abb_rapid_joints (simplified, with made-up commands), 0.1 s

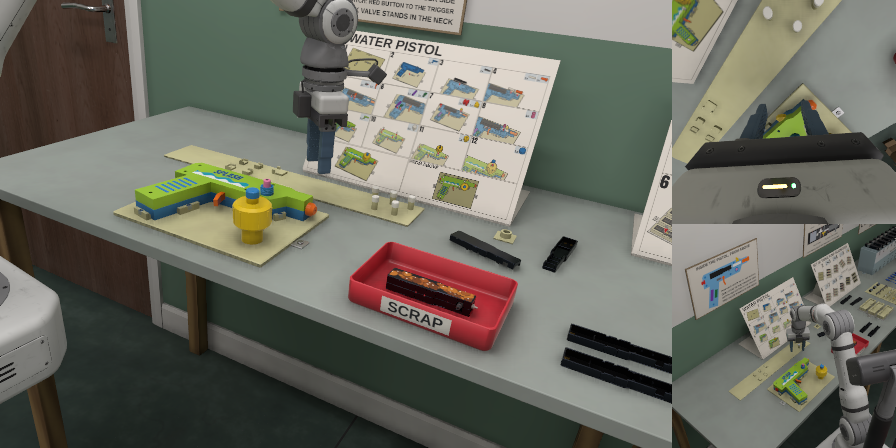R joints 19 29 95 0 57 15, 583 -184 83, 0 0 -100, -57 -82 0, 49. Torso joints 384. Base. Camera -129 -692 397, 75 49 -44, 57 -82 8
MoveAbsJ [19.4,28.7,94.7,0.3,56.7,15.1], v10, fine, tool0;
g_MoveTo 48.9;
Set_torso [383.9];
Set_base [0.0,0.0,0.0];

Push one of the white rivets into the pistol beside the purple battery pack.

MoveAbsJ [22.1,35.2,84.2,0.2,60.8,-9.6], v500, fine, tool0;
g_MoveTo 22.5;
Set_base [0.1,0.0,0.0];
